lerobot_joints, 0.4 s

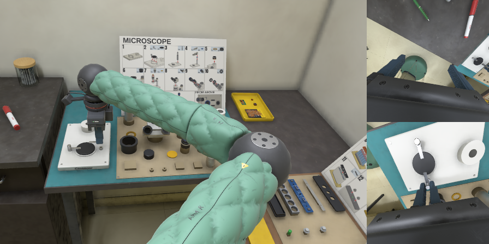R joints 89 37 -93 95 89 -87 -44, 827 -126 61, 0 0 -100, 97 23 0, 11. L joints 90 53 -71 117 -82 106 -86, 671 239 254, 0 0 -100, 50 -87 0, 110. Torso joints 563. Camera 117 -381 680, 81 0 -59, 7 -99 10
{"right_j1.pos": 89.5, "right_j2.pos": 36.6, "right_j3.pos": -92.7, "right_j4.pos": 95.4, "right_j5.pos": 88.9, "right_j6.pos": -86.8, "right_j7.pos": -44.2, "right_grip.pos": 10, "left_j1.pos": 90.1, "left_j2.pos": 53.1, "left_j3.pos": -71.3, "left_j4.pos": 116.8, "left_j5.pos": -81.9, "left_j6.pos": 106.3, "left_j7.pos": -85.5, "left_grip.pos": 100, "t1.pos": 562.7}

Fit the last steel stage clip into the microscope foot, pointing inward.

{"right_j1.pos": 88.7, "right_j2.pos": 36.5, "right_j3.pos": -92.7, "right_j4.pos": 95.2, "right_j5.pos": 88.5, "right_j6.pos": -86.0, "right_j7.pos": -44.7, "right_grip.pos": 6, "left_j1.pos": 90.1, "left_j2.pos": 53.2, "left_j3.pos": -71.3, "left_j4.pos": 116.8, "left_j5.pos": -81.9, "left_j6.pos": 106.3, "left_j7.pos": -85.5, "left_grip.pos": 100, "t1.pos": 562.8}
